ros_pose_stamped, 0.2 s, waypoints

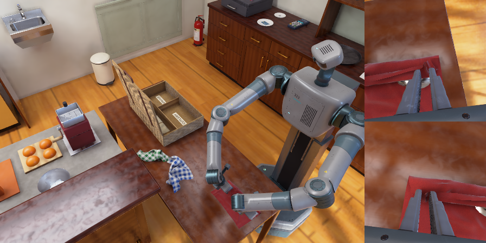R 589 -25 32, -50 -1 -86, -1 100 0, 16. L 589 154 39, -50 0 -87, 0 100 0, 16. Base. Camera 1258 499 1403, -39 -58 -71, -82 57 -1
right_pose: {position: {x: 0.5892, y: -0.0248, z: 0.0318}, orientation: {x: 0.005, y: -0.965, z: 0.003, w: 0.261}}
right_gripper: {position: 0.0161}
left_pose: {position: {x: 0.5891, y: 0.1544, z: 0.0389}, orientation: {x: 0.001, y: -0.966, z: 0.002, w: 0.259}}
left_gripper: {position: 0.0163}
base: {forward: 0.0000, left: 0.0000, turn_left: 0.000}

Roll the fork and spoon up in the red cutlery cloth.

right_pose: {position: {x: 0.5973, y: -0.0242, z: 0.0304}, orientation: {x: 0.005, y: -0.969, z: 0.003, w: 0.247}}
left_pose: {position: {x: 0.5981, y: 0.1538, z: 0.0389}, orientation: {x: 0.001, y: -0.969, z: 0.002, w: 0.247}}
base: {forward: 0.0000, left: 0.0001, turn_left: 0.000}
